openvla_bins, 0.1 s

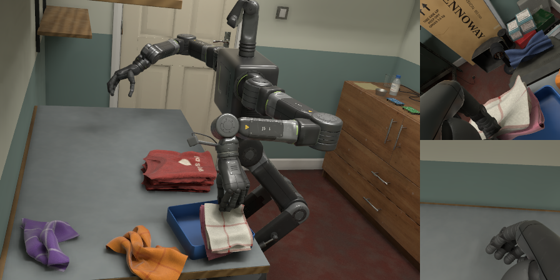R -376 -199 1871, -8 98 -20, -99 -10 -11, 60, tips 15 9 125, 21 84 126, 4 85 125, -12 85 122, -28 87 109. L 37 185 1233, -17 86 48, -41 -50 76, 1, tips 15 -34 125, 21 -49 125, 8 -49 126, -13 -48 122, -27 -49 109. Base. Camera 784, 13 -91 -40

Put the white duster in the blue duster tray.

128 128 128 128 128 128 159 128 128 128 128 128 128 128 128 128 128 128 128 128 128 128 125 130 134 129 127 130 0 128 128 128 128 128 128 128 128 128 128 128 128 128 128 128 128 128 128
